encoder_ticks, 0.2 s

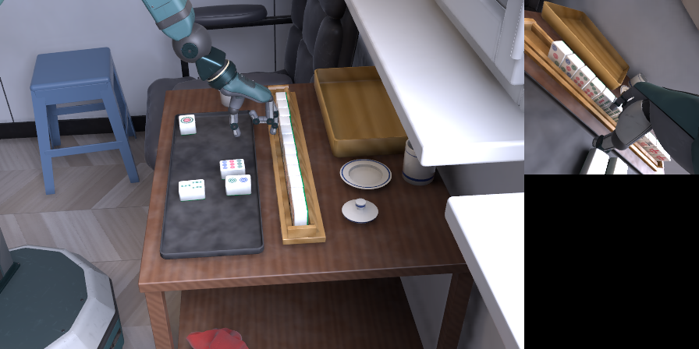R joints -10 69 85 -12 -6, 681 118 82, 2 -6 -100, 97 26 1, 41, tips 15 9 125, 16 85 125, 6 44 74. Torso joints 734. Camera 930 -972 779, -17 79 -59, 98 19 -3
1937,2835,3017,1914,1976,41,15,9,125,16,85,125,6,44,74,734

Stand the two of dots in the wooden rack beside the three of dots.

1982,2842,3040,1883,1925,41,15,8,125,16,86,126,6,44,74,734
